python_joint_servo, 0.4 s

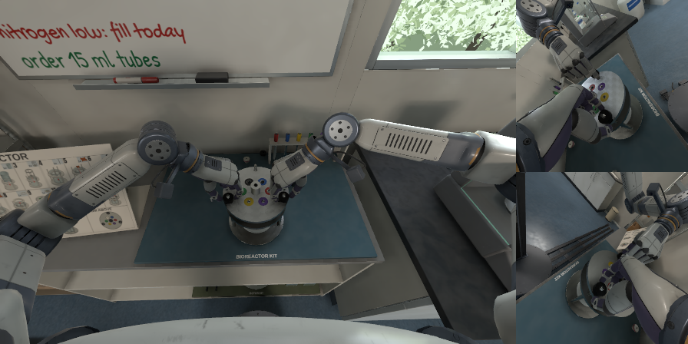R joints 83 47 -91 112 113 -58 -51, 419 -71 984, -1 4 -100, -29 96 4, 18, tips 15 24 124, 15 70 125, 6 43 74, -10 41 66, -21 39 59. L joints 47 45 -49 122 83 -74 -21, 417 81 985, 0 -4 -100, -11 99 -4, 18, tips 15 -24 124, 15 -71 126, 7 -43 74, -10 -40 66, -22 -39 59. Torso joints 728. Base. Head 0 50. Camera 127 0 1435, 64 0 -77, 0 -100 0
right.servo_j([1.452, 0.814, -1.592, 1.960, 1.964, -1.004, -0.883])
right.gripper.move(0.018)
right.move_thumb(0.015, 0.024, 0.124)
right.move_index(0.015, 0.070, 0.125)
right.move_middle(0.006, 0.043, 0.074)
right.move_ring(-0.010, 0.041, 0.066)
right.move_little(-0.021, 0.039, 0.059)
left.servo_j([0.823, 0.780, -0.850, 2.128, 1.440, -1.295, -0.360])
left.gripper.move(0.018)
left.move_thumb(0.015, -0.024, 0.124)
left.move_index(0.015, -0.071, 0.126)
left.move_middle(0.007, -0.043, 0.074)
left.move_ring(-0.010, -0.040, 0.066)
left.move_little(-0.022, -0.039, 0.059)
torso.move(0.728)
base.move(0.000, 0.000, 0.000)
head.move(-0.001, 0.874)

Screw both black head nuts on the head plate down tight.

right.servo_j([1.467, 0.562, -1.573, 1.700, 2.122, -1.500, -1.552])
right.gripper.move(0.021)
right.move_thumb(0.015, 0.021, 0.125)
right.move_index(0.015, 0.072, 0.126)
right.move_little(-0.021, 0.039, 0.060)
left.servo_j([0.796, 0.773, -0.877, 2.315, 0.996, -1.368, 0.346])
left.gripper.move(0.021)
left.move_thumb(0.015, -0.022, 0.124)
left.move_index(0.015, -0.072, 0.126)
left.move_little(-0.021, -0.039, 0.060)
